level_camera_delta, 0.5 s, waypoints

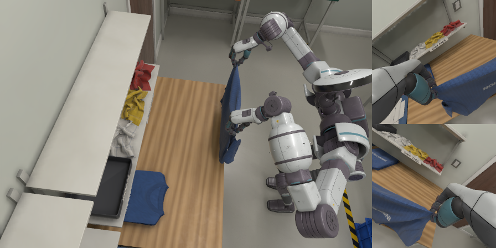R 355 1037 1176, -1 100 0, -99 -1 12, 0, tips 21 53 152, 30 71 155, 6 64 152. L 300 1037 724, 0 100 0, 99 0 -12, 0, tips 22 -52 152, 29 -71 155, 6 -66 153. Base. Camera 2194, 5 81 58, 100 -7 0

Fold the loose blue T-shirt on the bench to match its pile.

R468555503500498499500t502510497i499489496m500500500 L473555500500499499500t502481492i500517493m500505498 B500500500
